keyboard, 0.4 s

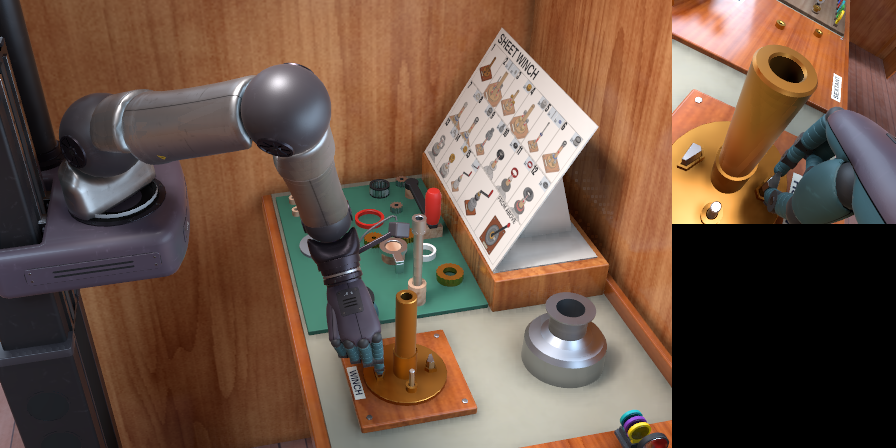R 34 896 909, 21 98 3, 12 0 -99, 6, tips 15 31 125, 16 59 126, 7 45 63, -10 43 56, -22 42 51. Base. Camera 954, -2 57 82, 100 3 0

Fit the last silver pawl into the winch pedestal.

> a1 w2 x6
